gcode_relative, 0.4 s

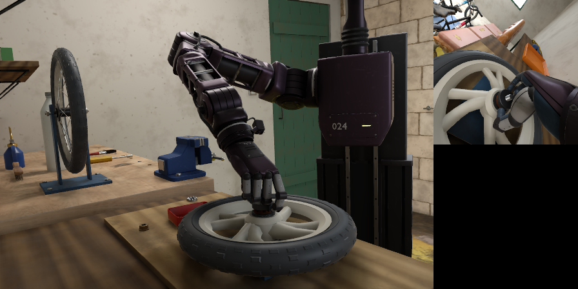R 503 -94 91, 0 0 -100, 53 85 0, 26, tips 13 13 91, 14 65 92, 5 38 55, -9 36 48, -19 34 44. Base. Camera 1036 119 278, -87 -48 -12, -48 88 -6

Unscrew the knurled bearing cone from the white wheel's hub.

G91 G1 X-0.9 Y0.2 Z-0.9 A-0.4 B0.4 C-17.4 S25.6
